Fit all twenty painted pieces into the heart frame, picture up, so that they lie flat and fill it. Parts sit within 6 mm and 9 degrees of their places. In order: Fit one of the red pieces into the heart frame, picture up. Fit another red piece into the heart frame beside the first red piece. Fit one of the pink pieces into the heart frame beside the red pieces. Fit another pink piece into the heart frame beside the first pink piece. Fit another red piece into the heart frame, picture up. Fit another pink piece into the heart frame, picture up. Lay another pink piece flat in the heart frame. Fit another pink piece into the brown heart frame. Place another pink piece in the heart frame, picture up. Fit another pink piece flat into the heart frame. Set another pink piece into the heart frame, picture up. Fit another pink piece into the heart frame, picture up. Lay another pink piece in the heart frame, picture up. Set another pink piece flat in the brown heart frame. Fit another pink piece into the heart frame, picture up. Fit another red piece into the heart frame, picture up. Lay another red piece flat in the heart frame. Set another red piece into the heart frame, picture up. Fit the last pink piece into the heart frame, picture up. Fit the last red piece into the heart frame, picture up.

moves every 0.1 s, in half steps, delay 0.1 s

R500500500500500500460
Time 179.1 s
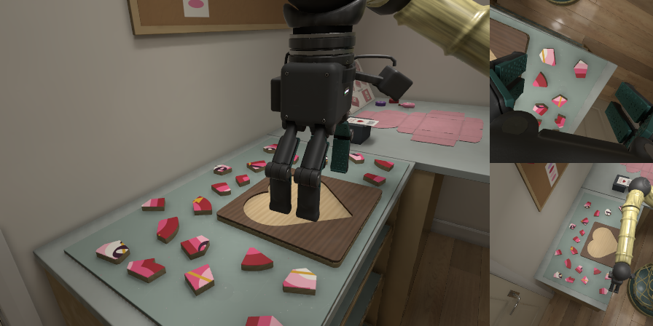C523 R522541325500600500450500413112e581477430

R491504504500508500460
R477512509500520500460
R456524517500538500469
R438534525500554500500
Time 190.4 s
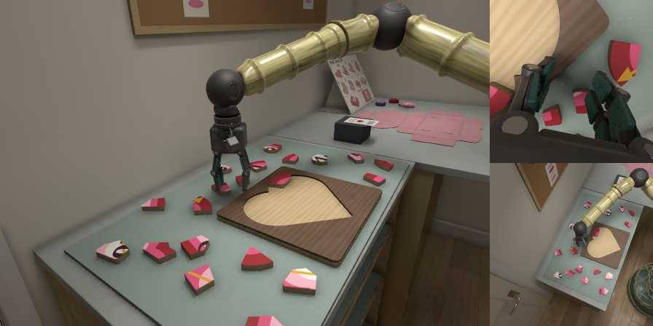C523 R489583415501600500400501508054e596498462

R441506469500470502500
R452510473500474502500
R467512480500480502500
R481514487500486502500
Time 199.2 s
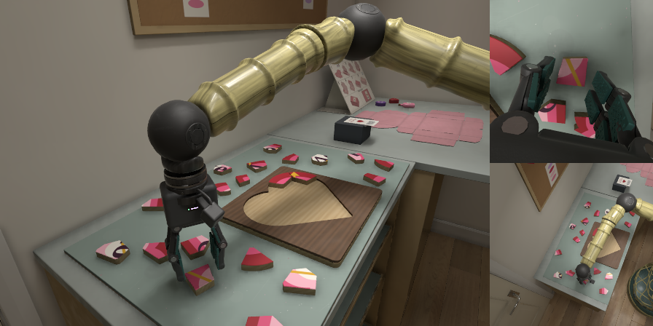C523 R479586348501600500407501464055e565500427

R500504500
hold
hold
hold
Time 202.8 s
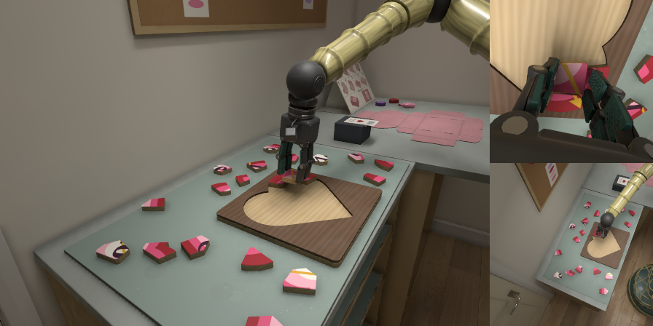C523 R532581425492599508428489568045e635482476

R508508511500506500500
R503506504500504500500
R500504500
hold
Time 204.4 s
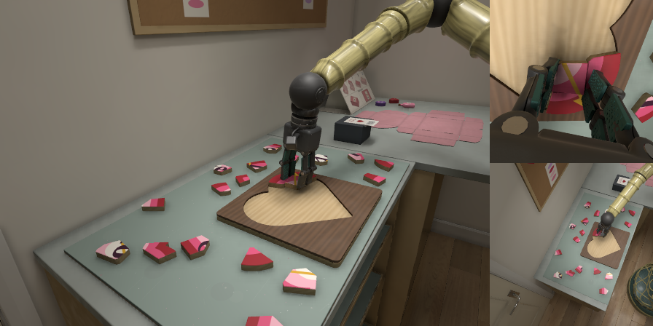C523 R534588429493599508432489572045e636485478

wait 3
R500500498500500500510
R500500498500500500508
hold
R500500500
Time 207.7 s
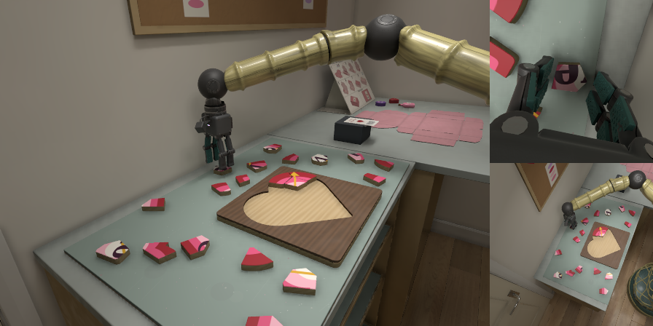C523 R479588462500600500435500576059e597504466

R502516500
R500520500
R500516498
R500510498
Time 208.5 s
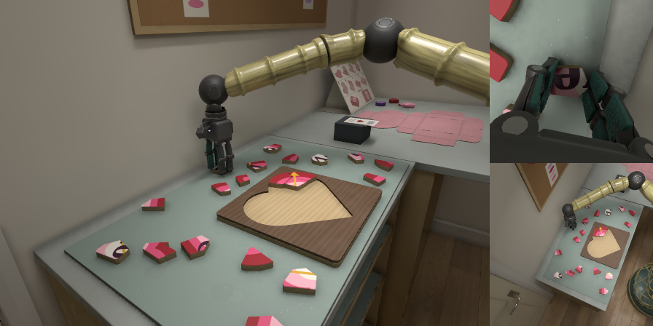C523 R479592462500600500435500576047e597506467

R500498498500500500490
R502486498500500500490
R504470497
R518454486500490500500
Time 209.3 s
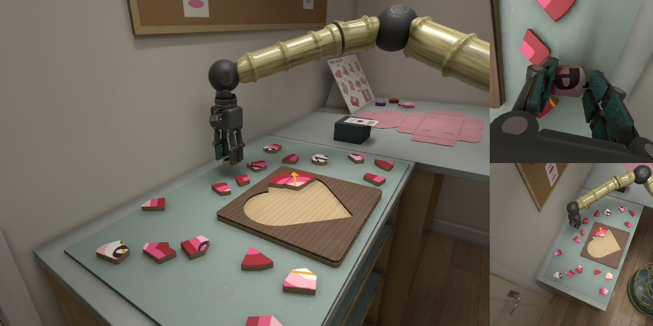C523 R490581455500600501421499561046e605499470

R602498427498438498500
R604500426497436496500
R600500427497436496500
R594500430500436498500
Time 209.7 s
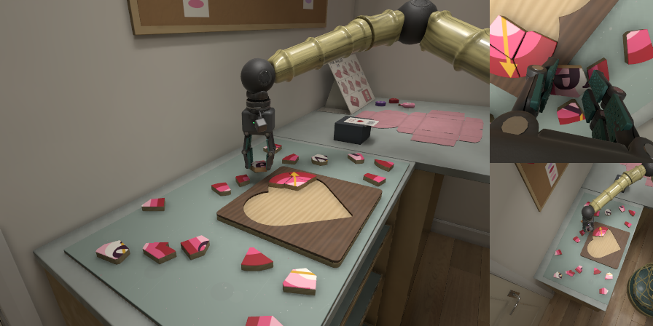C523 R512580439500600500402500519046e622495477

R589500435500436498500
R578500444500438498500
R568502452498444498500
R555504460497452496500
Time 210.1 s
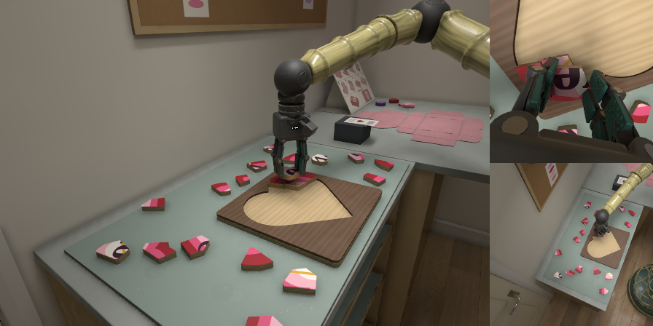C523 R531580426499600501404499472046e633495482

R544506467500462498500
R532508475500472498500
R521510484500480498500
R513510491500486498500
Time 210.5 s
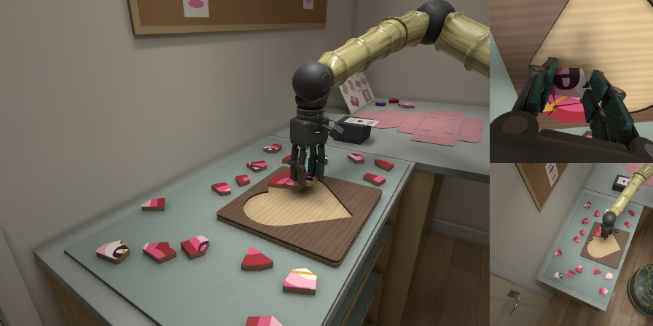C523 R540582419500600500415500447046e638496484

R505508495
hold
hold
hold
R500510500
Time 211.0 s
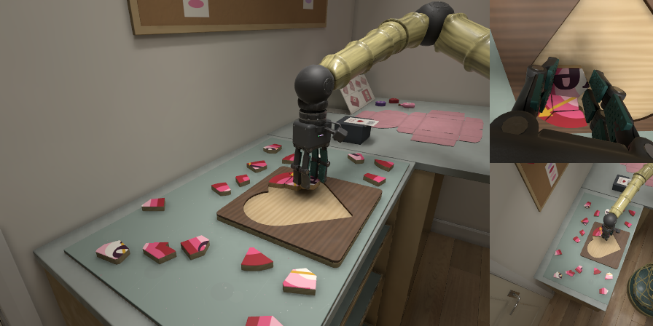C523 R541583418501600500417501444046e638497484

R500520500500502500500
R500522500
R498518502
R498512500500500502500
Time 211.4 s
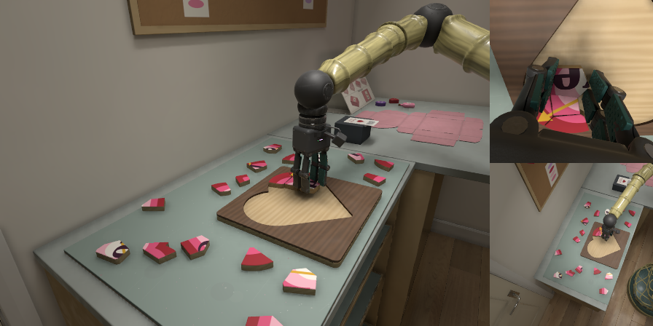C523 R541587418501600500417501445046e637498485

R500506500
R500502500
hold
hold
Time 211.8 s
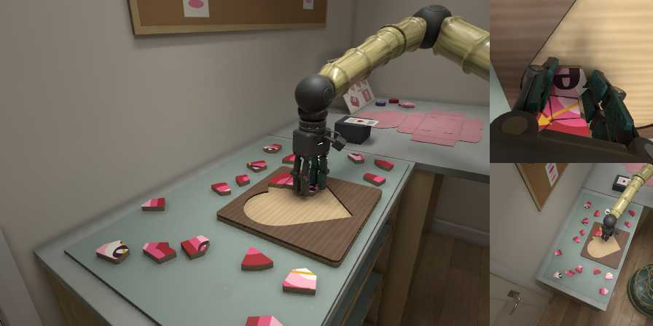C523 R541589419500600500417500445046e637499485

hold
R500500500500500500510
R500500500500500500507
hold
hold
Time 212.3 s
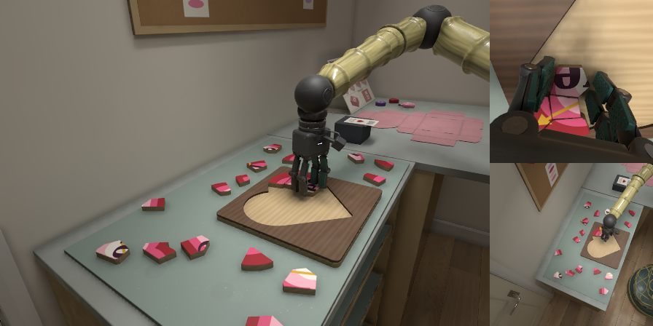C523 R541589419500600500417500445056e637499485

R500494498
R500484498
R499476515500498500500
R498476543500492500500
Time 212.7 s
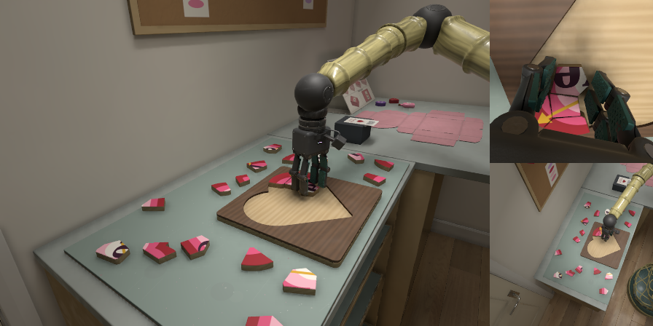C523 R541587419500600500417500445053e637498485

R496484574500484500500
R493494599500478500500
R492498612500472500516
R492500614500468500500
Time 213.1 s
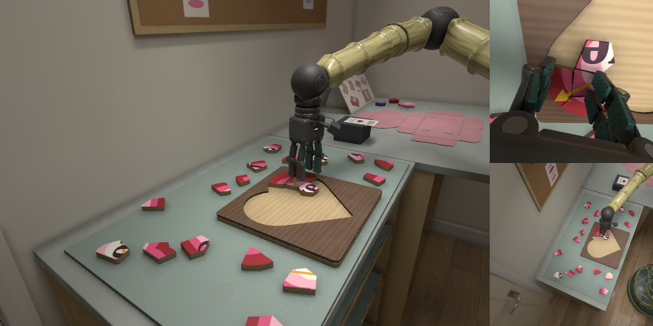C523 R540583431500600500422500438053e645501488

R492500612502466500500
R493500609502466500500
R493500599502466500500
R493502587502468500500
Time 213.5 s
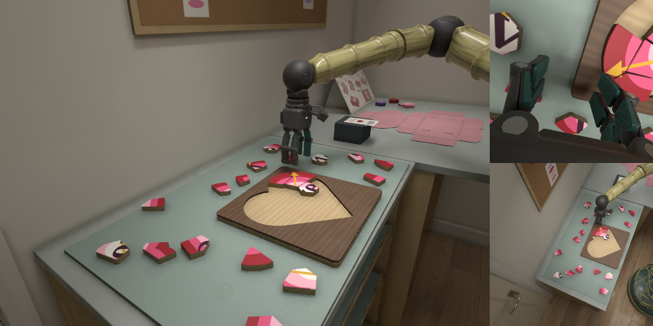C523 R538583459500600499442500419069e653507491

R495504575502472500500
R496508560502478500500
R496512544502482502500
R497514527502486502500
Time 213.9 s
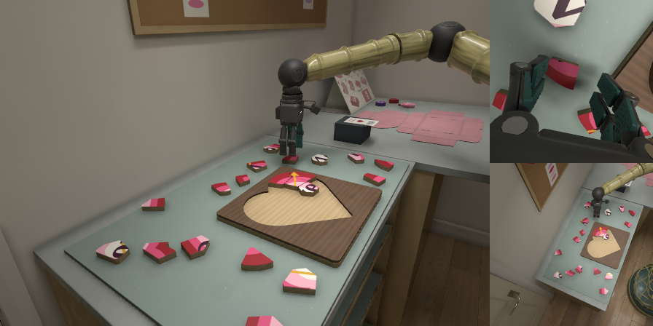C523 R537584476501600499461500408069e655510493

R499514515500492500500
R499512504500496500500
R500506500
hold
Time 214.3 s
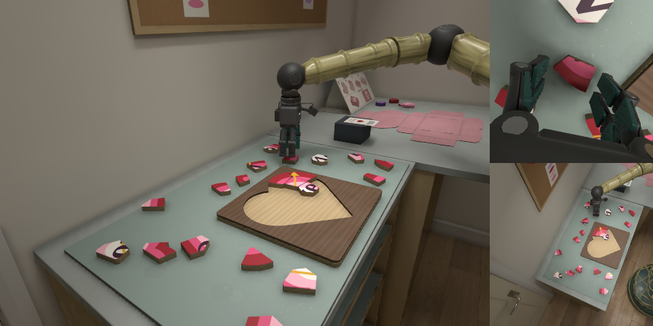C523 R536588480500600499468500405069e655512493

hold
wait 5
R500498498
hold
hold
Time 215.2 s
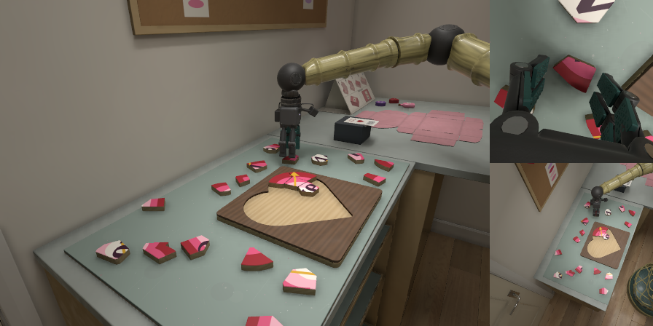C523 R537588480500600500468500405069e655512493

R500500498
hold
R500508498
R500516498
R500518498e501514504
R500514498
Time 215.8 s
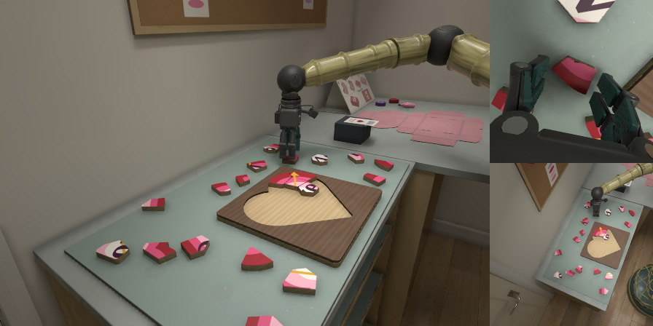C523 R537590480500600500468500405069e655513494

R502508500
R500504500500500500482
hold
hold
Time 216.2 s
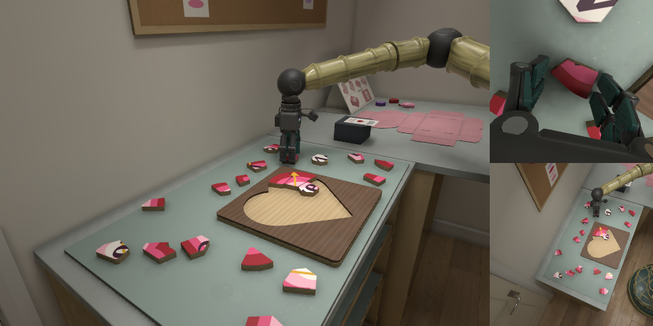C523 R537592480500600500467500405065e655514494

hold
R500498498500500500490
R500486498500500500490
R501470496502502500500
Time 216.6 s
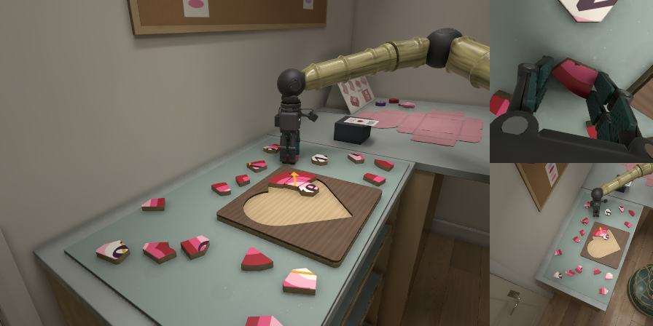C523 R537592480500600499468500405059e655514494

R504454481502516500500
R509446464500532500500
R516458446500550502500
R519478433502566502500
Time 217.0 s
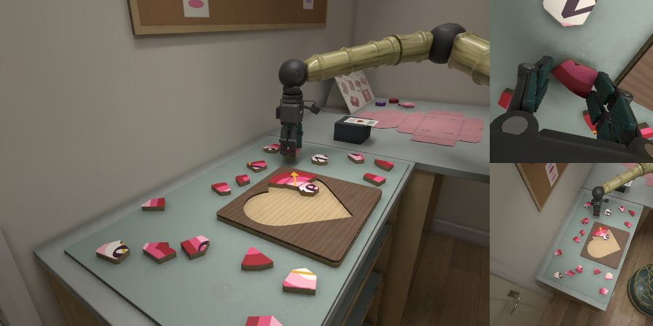C523 R537585477500600500459500409059e657510493

R518492429502578502500
R518496429501582504500
R518498429499584504500
R519498431499584504500e499482494
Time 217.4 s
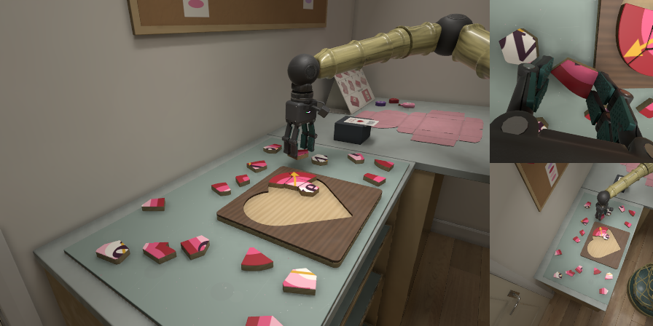C523 R541580463499600503419500441059e658504491

R519500431499584504500
R519500431499584506500
R518498429499584506500
R518498427499582506500
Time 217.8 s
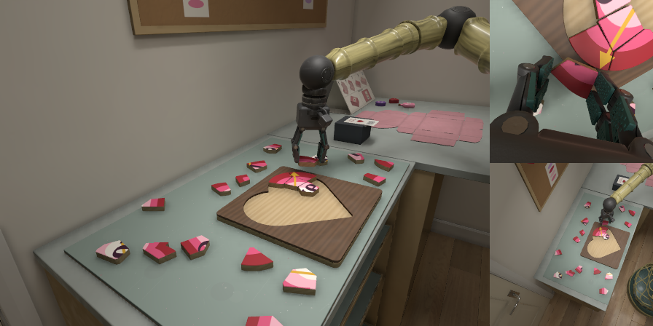C523 R546580446496600505401496509059e658499490

R518502429497576505500
R516502440497562505500
R513506455499550504500
R509508465498538502500e489492494
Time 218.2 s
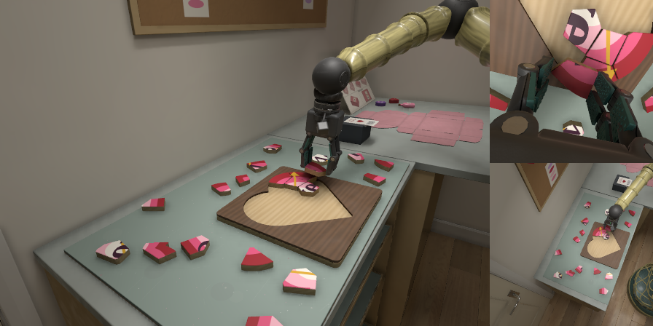C523 R550580431495600507421492560059e654492486

R506508478498526502500
R502508489498514502500
R501506496
hold
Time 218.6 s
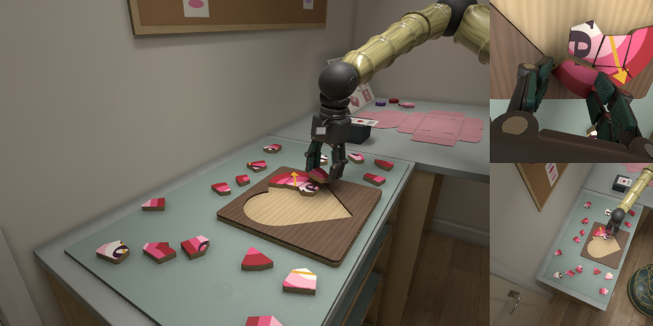C523 R552582426494600507435491576059e652491485

hold
hold
R500504500500502500500
R500510498
R500512498
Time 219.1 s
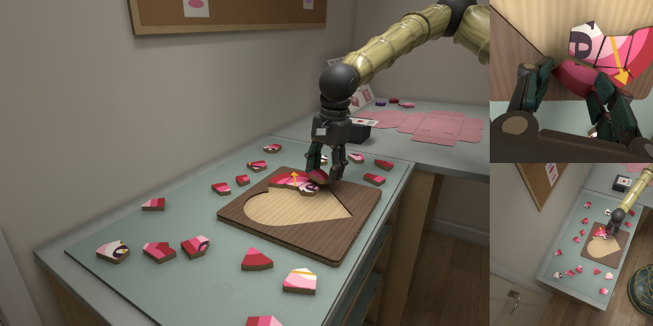C523 R552583426494600507436491576059e652492485

R500510500
R498510498
R495508497
R496508499
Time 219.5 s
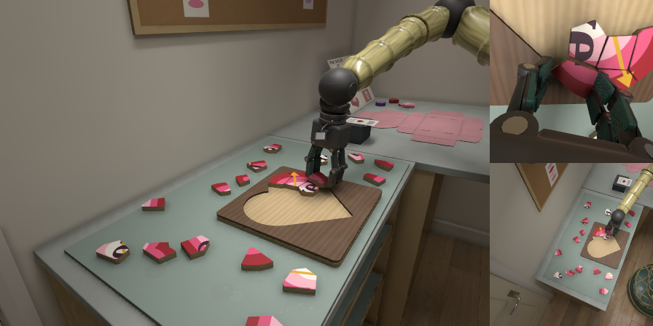C523 R552586426494600507436491576059e651492486

R498508498
R500508500
R500506500
hold
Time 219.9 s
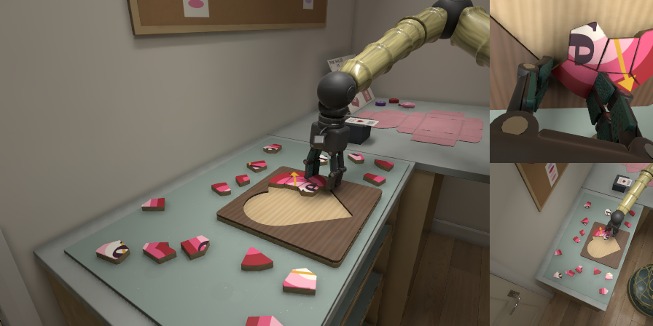C523 R551588426494600507436491576059e650493486

hold
hold
R500500498500500500510
R500500500500500500507
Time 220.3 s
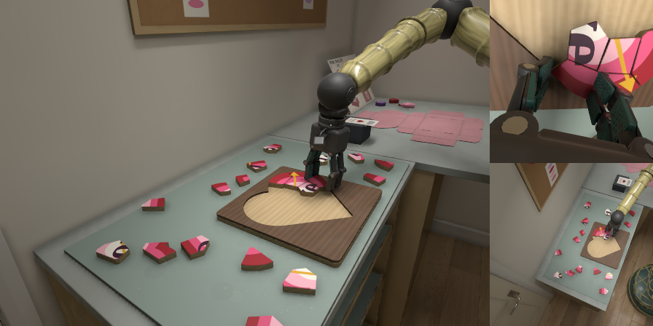C523 R551588426494600507436491576059e650493486

hold
hold
R500494498
R500484498
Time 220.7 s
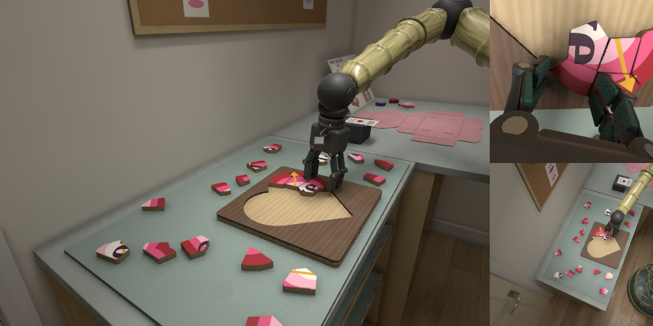C523 R551588426494600507436491576066e650493486

R495478483500498498500
R485482456
R475488425500496498500
R467494405500492498500
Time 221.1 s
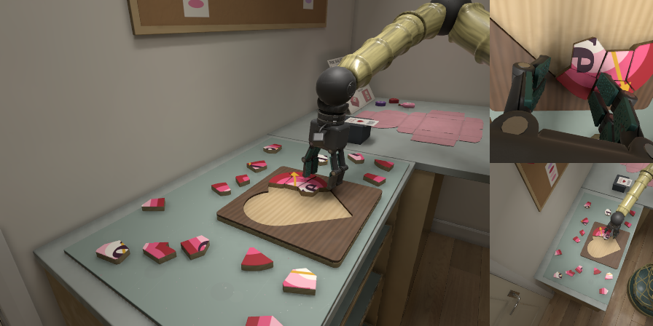C523 R549584420495600506435492576066e647490484

R464498391498492498495e404478458
R464500391498492498500e403484454
R464500391498490498500e404484450
R464500391497490496500e405488445
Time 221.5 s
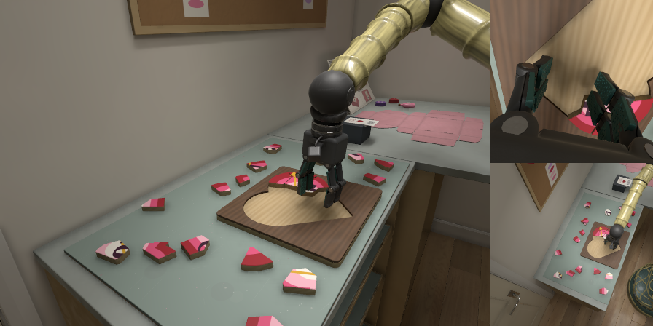C523 R542584399496600506431493572061e627484474

R464498389497490496500
R464498389496488499500
R464500393496490499500
R465500397496490499500
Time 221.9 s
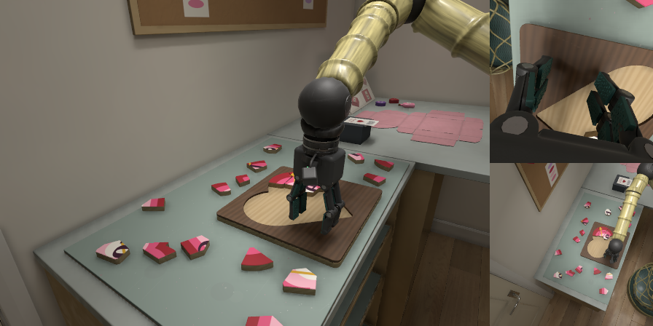C523 R534584375498600504425496566061e606482461

R467500405496490499500
R473500416498490498500
R478502431498492498500
R480506443498494500500
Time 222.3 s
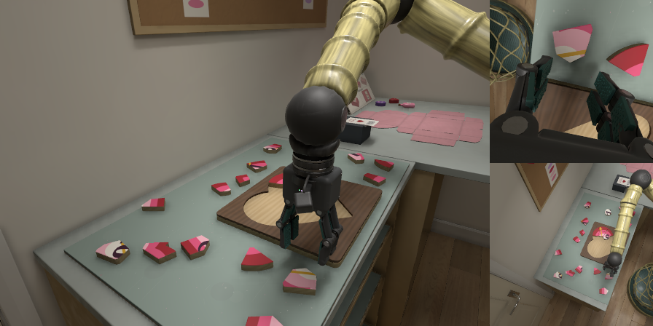C523 R527584352500600502420499560061e590481446

R485510456496494501500
R490514469
R495514483498498500500
R498510492
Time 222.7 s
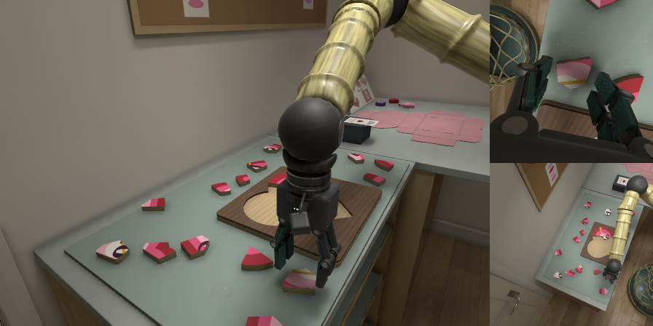C523 R524586343500600500418500557061e583483440

R500504498
R500502500
hold
R500500500
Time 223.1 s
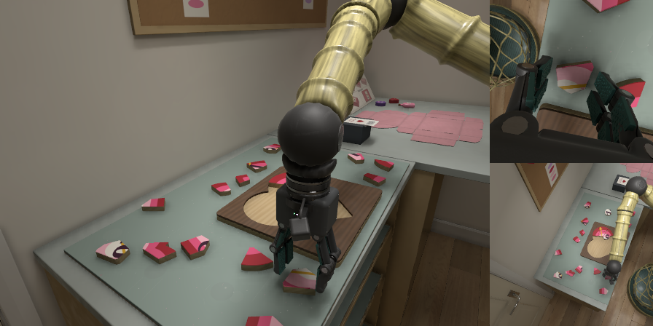C523 R524588343500600500418500557061e582484439

hold
hold
hold
R500500502
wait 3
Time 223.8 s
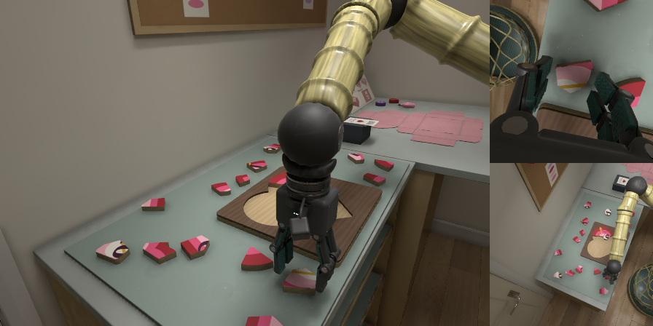C523 R524588343500600500418500557061e582484439

R500508498
R500516500
R500518500
R500516500
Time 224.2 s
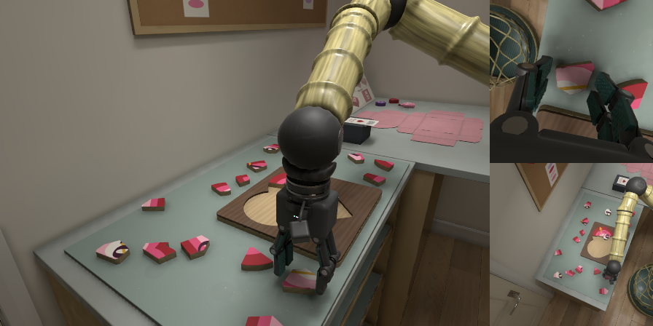C523 R524589343500600500418500557061e581485439

R500510498
R500506500500500500482
R500502500
hold
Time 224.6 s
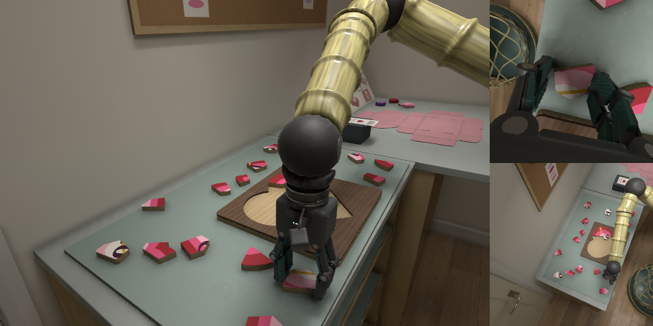C523 R524592343500600500418500557061e580486439

hold
R500498500500500500490
R502486500500500500490
R500470502500502500500
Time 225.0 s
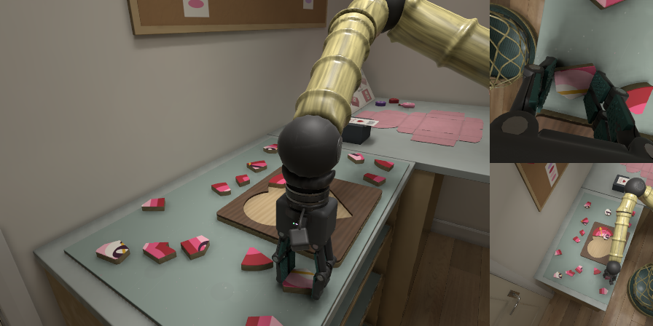C523 R524592343500600500418500557051e580486439

R502454518500512500500
R502446540502522498500
R505458575504536497500
R504478603504548497500
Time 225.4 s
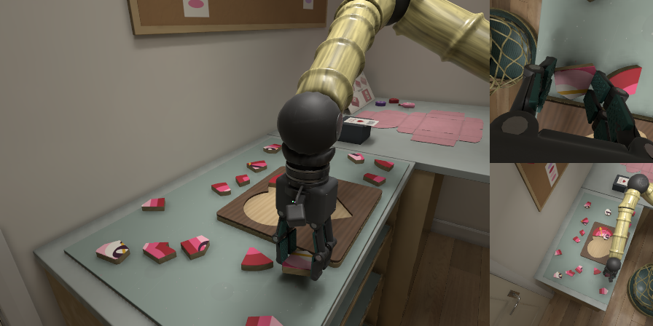C523 R524583347501600500423500564051e586482442

R505492615504558499500
R505498617506562499500
R507498615508564498500
R504498613508564498500
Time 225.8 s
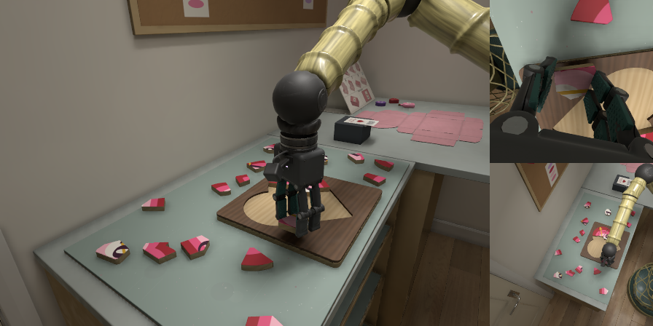C523 R525580372502600502456499590051e600477453

R504498613508566500500
R505500607508564500500
R504500593509560502500
R502500581509556502500e533490514
